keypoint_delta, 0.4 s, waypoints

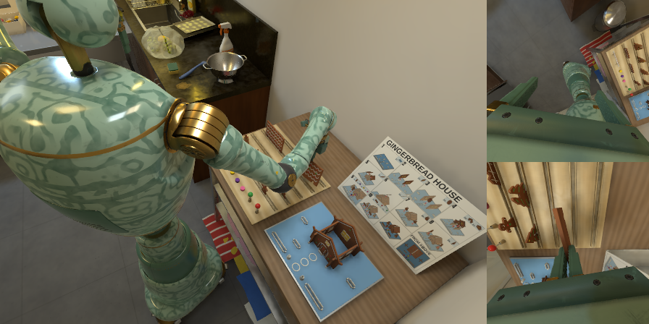R 296 786 659, -2 99 -10, 79 8 61, 6. L -431 422 843, 0 100 0, 96 0 -29, 110. Base. Camera 942, 3 77 64, 100 -3 0

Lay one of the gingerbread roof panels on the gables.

R516480445508480433498494450 L500500500 B500500500
